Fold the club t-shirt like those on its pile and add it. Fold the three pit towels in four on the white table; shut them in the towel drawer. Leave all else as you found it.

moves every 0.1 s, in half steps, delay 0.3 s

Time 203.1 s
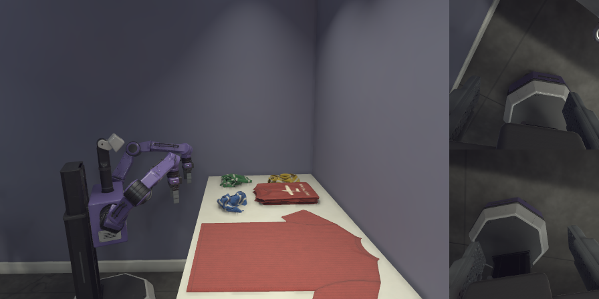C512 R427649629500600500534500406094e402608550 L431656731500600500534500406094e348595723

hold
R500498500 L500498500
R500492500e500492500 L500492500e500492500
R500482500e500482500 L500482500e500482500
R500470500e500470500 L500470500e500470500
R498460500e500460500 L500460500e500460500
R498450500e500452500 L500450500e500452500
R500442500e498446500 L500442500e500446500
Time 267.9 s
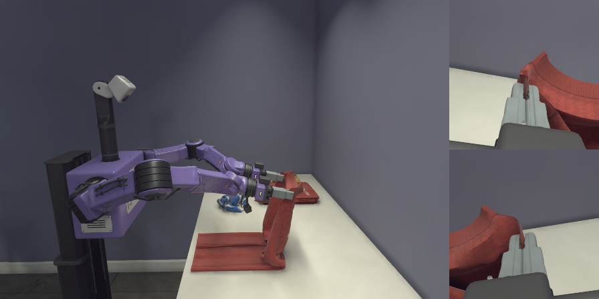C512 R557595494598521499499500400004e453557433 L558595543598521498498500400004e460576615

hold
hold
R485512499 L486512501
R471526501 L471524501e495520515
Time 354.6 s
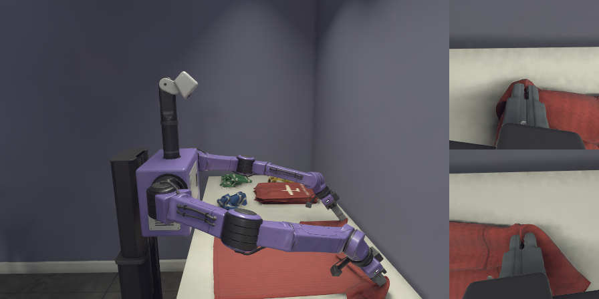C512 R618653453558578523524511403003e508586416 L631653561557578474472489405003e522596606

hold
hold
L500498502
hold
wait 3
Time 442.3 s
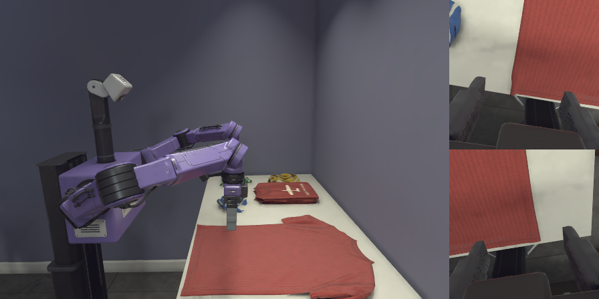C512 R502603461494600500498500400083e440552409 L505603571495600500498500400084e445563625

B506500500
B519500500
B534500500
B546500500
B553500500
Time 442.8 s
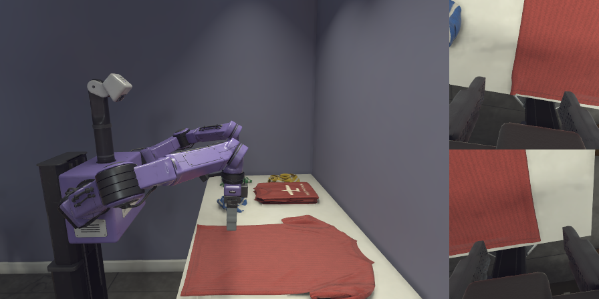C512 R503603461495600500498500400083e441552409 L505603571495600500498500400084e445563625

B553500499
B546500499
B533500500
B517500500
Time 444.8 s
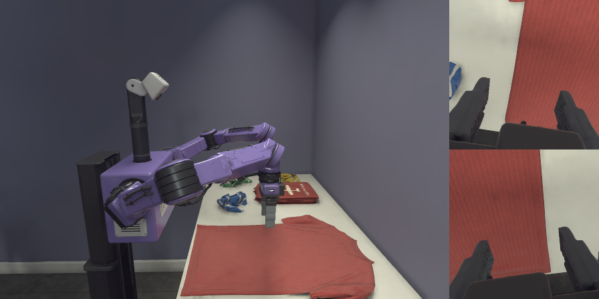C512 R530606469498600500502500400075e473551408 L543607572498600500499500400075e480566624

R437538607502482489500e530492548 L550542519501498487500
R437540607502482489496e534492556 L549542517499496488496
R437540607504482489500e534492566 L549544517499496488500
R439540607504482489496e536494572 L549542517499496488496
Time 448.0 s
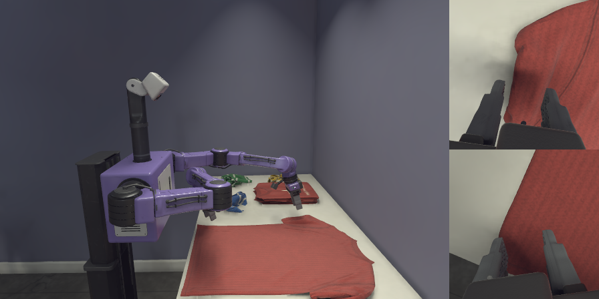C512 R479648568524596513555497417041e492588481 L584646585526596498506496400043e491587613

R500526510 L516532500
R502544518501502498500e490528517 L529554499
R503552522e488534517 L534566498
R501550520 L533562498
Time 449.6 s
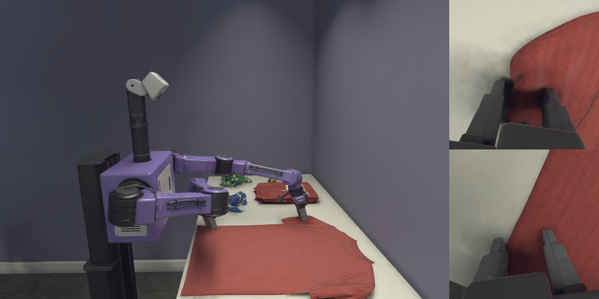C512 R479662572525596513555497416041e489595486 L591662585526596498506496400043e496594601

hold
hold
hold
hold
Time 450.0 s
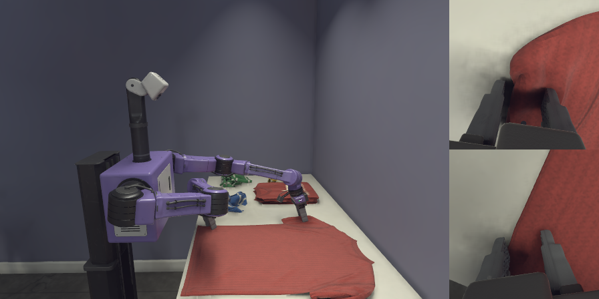C512 R479662572525596514555498416038e489595486 L591662585527596498506496400043e496594601

R503502497500500500492 L501504496500500502492
R505502495500500500490 L501504494500500502485
R506502492500500500492 L500506492
R508502490498500500490 L502506489502500500492
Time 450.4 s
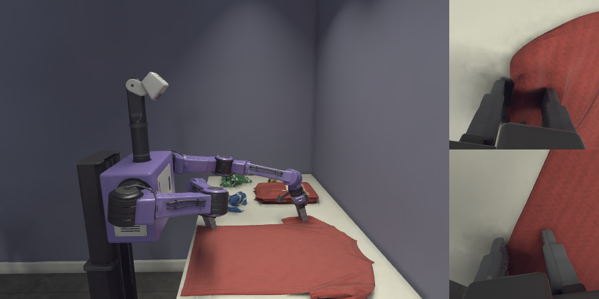C512 R479662572525596514555498416040e489595486 L591662585526596498506496400042e496594601

R508502490e504504491 L501506487
R508502490500500500492e505508486 L502506489502500500493
R506502492 L501506487
R506502492500500500495 L501506487500500500495
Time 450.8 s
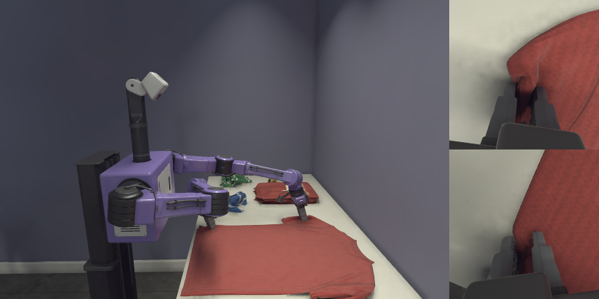C512 R480662571525596513555497416020e490595485 L591662583526597498506496400020e496594600

R506502492 L501506487
R508502492500500500495 L502506489
R506502492 L500506492
L500506492
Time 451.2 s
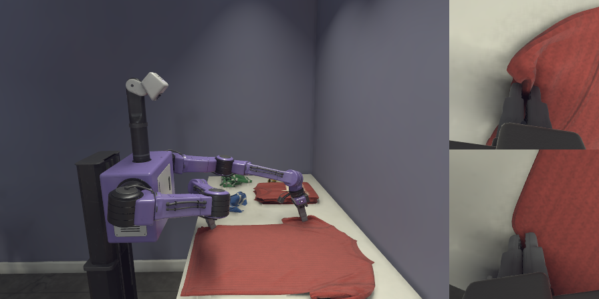C512 R481662570525596514555498416005e490596483 L592662581526596499506497400007e496594599

hold
hold
hold
R501496494499508504500 L500492492500502502500
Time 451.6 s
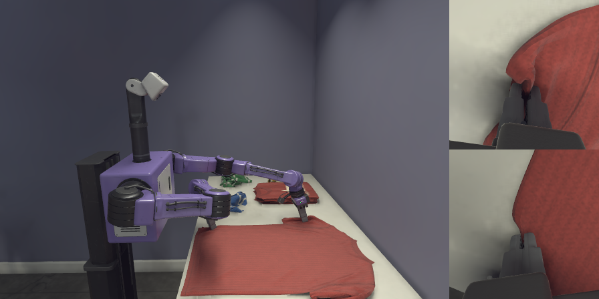C512 R481662569525596514555498417003e491596482 L592662580527596499506497400007e497594599

R499488486497516507500 L501474485502502500500
R496476476496526511500 L499452471504504499500e501482504
R493466469497534513500 L499434459505504497495
R493462463497538515500e511478479 L495426446
R494464458496540517500 L495430437503504495500
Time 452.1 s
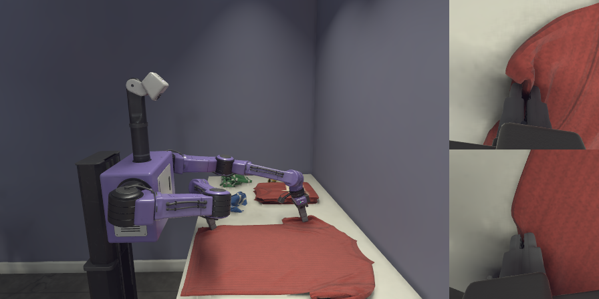C512 R482661568524596512552498415003e491595481 L592661579526597499506497400007e497593599

R496464456496540519500 L497434429503504493500
R500466455496540519500 L498438424502506491500
R498466455497540521500 L499442416502506489500e506478482
R500470455497540521500 L497448410501506487500e508482480
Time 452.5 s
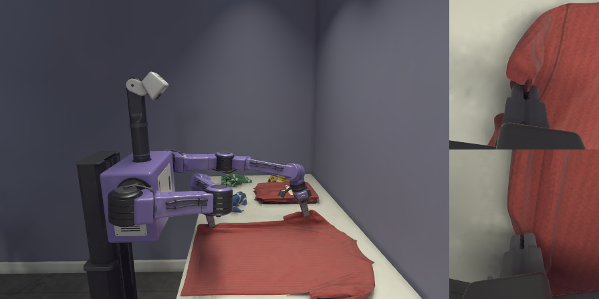C512 R480656562518598507534500406003e493591478 L591649571528596500504499400004e497589599

R499478453502538518500 L497464408503506487500e508488473
R500488455508534515500 L499480410505504486500e508490465
R498502455518530508500 L499510410511504485500e512500454
R498514455526528504500 L497536410514502482500
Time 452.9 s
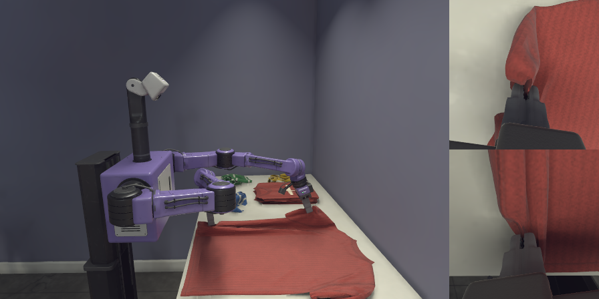C512 R480651556509600502514501401003e495586472 L591641560533595501501500400004e498584596

R498524455533526498500e505542400 L498556412518500481500
R498528457534524498500e498550396 L499564416520500481500
R498528457538522495500e489552394 L497564420519500483500
R498528457537522493500e481554394 L496560425519500485500
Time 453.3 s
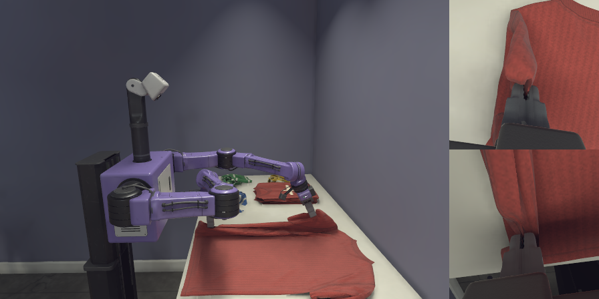C512 R480650547502600510492510401003e498587460 L591639543541591505499506400004e500584589

R499526459539522491500e473554393 L497556429518500488500
R497526460537520491500e464556400 L497550435516500490500
R498520467531516493500 L498540449515500492500
R498514476523512492500 L499528463511500493500
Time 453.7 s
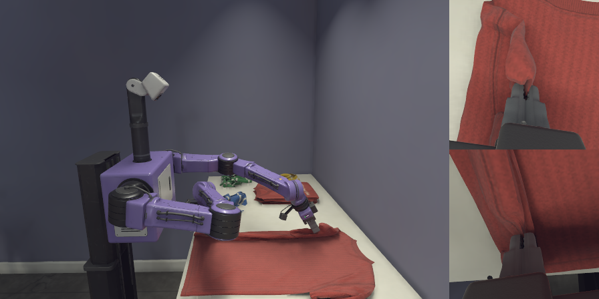C512 R480654540507595529480530407002e497595443 L591650530550586515500517401004e501588576

L499516480
R499504496
R500502500502502500500
hold
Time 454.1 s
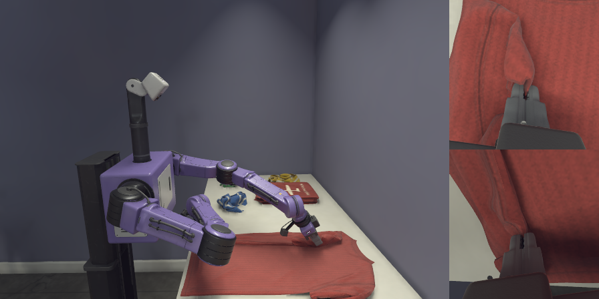C512 R480658534515588546472548417002e491603428 L590657520554581522501525403004e499593562

hold
hold
R496498491 L499500494
R493498481 L496500491
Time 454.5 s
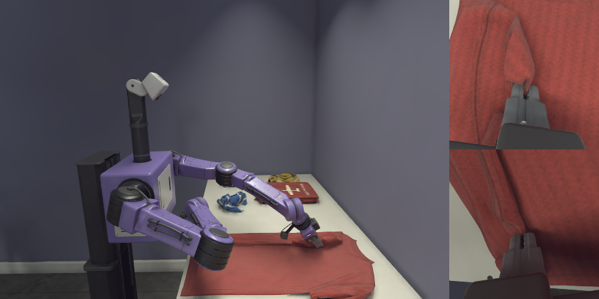C512 R480658534517586547472550418002e490604426 L590658519555581523501526403004e499593560

R492496473 L494500485
R493496471500500500515 L492500483500500500513
R494496475 L492496485
R497496480500500500524 L494494491500500500528
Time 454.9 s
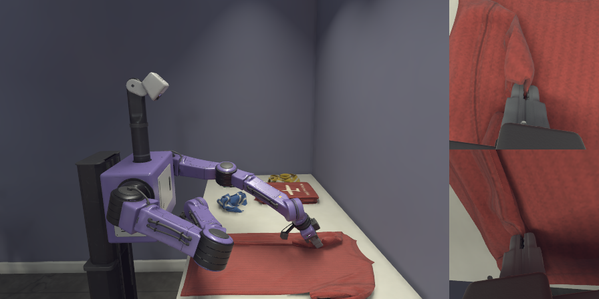C512 R479658533517586547471550419002e490604425 L590658518555581523501526403004e499594560

R498494484 L494492493
R501492485498498500505 L492490494500500500504
R503492485492496502500 L491488496499500502500
R506488484486490503507 L489482498496502507508
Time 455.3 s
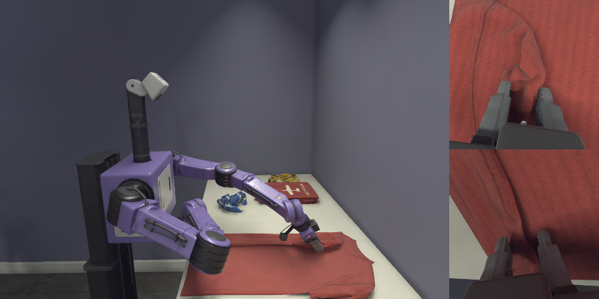C512 R479658528517586548471551419031e488603420 L589658516555581523501526403031e499593559

R506476474479486505500e511458504 L479464505493502512500
R505462462471480509506e513442501 L467442510490502517506e511466557
R501452452469476509500 L458428512489502521500e510462568
R498450449471472509506 L454426513487500524505e508464560
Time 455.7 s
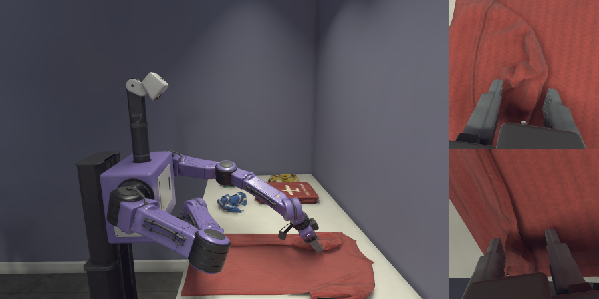C512 R479656525515588545473548416046e488600419 L587656515554582522501525403047e499592560

R494452448475466508500 L451432512488498526500e506468550
R494456448477464508505 L449438512488498528506
R492458442477462508500 L441438512490498529500
R491454436477462506505 L433434514490496529505
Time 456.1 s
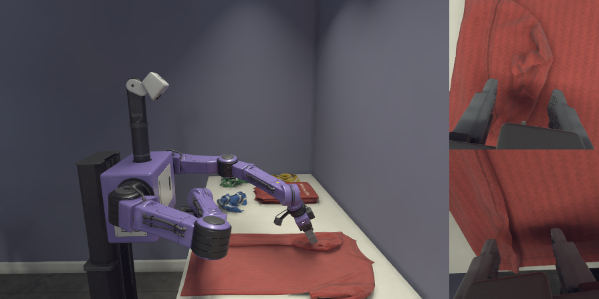C512 R479649519507595532482533407058e489591418 L581646517545588516497519402058e501586570

R489450429479462507500e478460466 L426426516490496529500
R488446423479462507505e473460463 L418422518489496531505
R488444416479462507500e467462456 L412418519489496531500
R488444414479462507505e465462457 L410416519490496529504
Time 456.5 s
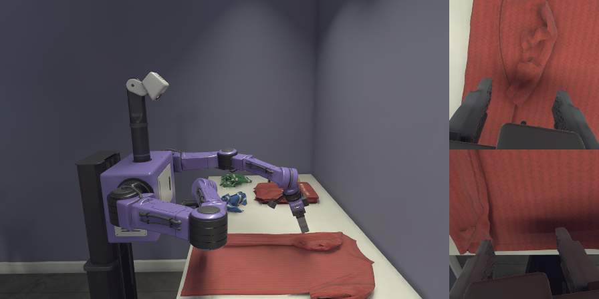C512 R479643510498598522499522402069e488582415 L574637519533594511496513401069e501580577

R489442412479464507500e459460456 L409414522492498527500e485454551
R488444414481466507500e457462459 L411416521492498527500e482454545
R491452428484474504500e461468466 L424430518493498522500e484462537
R493466446488480503500 L443448511494498518500e487468524
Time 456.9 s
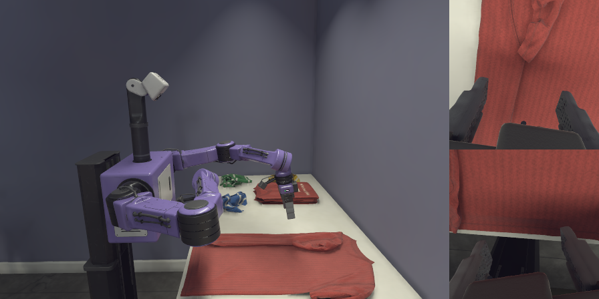C512 R477633496491599508522509403078e482576408 L558622522515599505497505400078e500573586

R496480468492488502500 L466470506e493482512
L486486503499498506503
L496496501
hold
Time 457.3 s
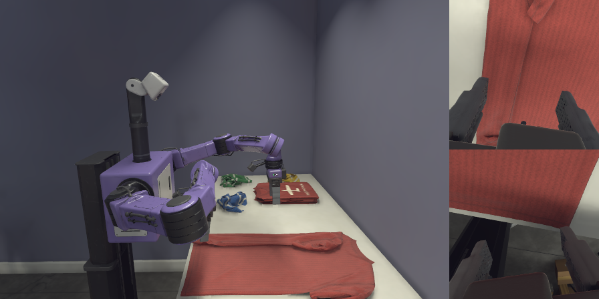C512 R475625483488599497538502407078e476571401 L545610525503600501498501400078e497566593

hold
hold
hold
R520498487500502498500 L485504499500500500497
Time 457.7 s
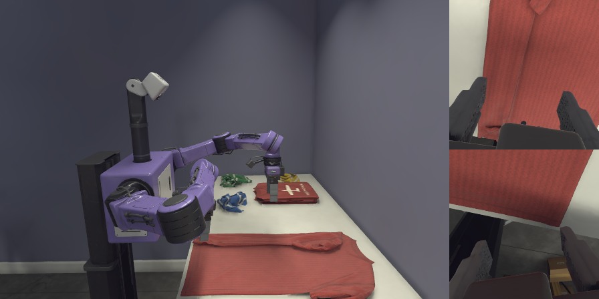C512 R475624482488599495540500409078e475570401 L544608525500600500498500400081e496565593

R541494474501506496496 L471510499500502500494
R568492459503510493500 L450518498
R588490446504512491497e461516464 L437524494500502500497e493508530
R603490439504514489500e463520466 L428530490e492510529
R608492437501514487497e469520472 L424532485500502500497e495510524
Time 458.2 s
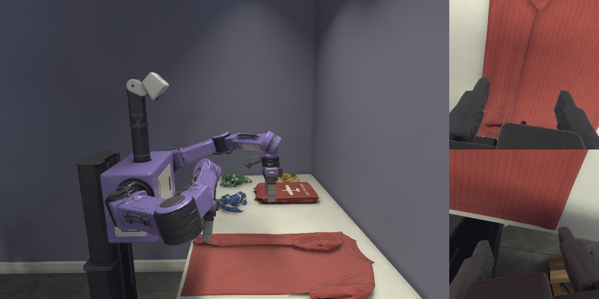C512 R477623480489599495539500408074e473570399 L542609525500600500498500400075e496565594

R613494438501514487500e477518481 L422534482e496508517
R613494440503516485496e485516489 L421536478499502502496
R616496444503516485500e492512494 L420538474
R617498447503516485496e502514500 L418538468500502502496
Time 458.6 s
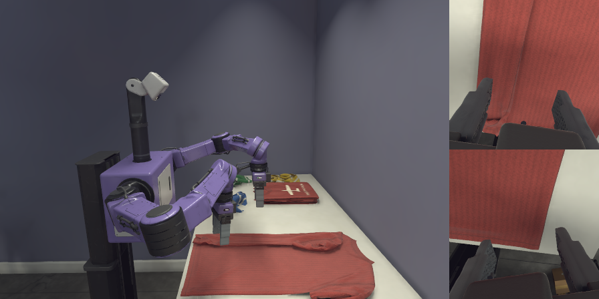C512 R495622470495600498531500405068e467573394 L529614523501600500497500400069e495566599

R620498453503516485500e509512504 L417540464
R622500459503516485497e519510512 L417542460500502500496
R625502464503518485500e529512520 L417544454
R625508470503518485497e535512525 L417546446500502500496
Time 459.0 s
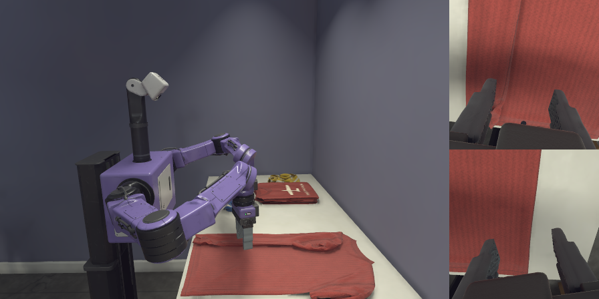C512 R515621460502600500523500403060e465575392 L516620519500600500496500400061e495567600

R623518475503518485500e540518530 L419548435
R618528478503516485497e540522531 L420548424500502502497
R612538479503516487500 L424546413500502502500
R605546483503516487500 L427544408500502502497e512512396
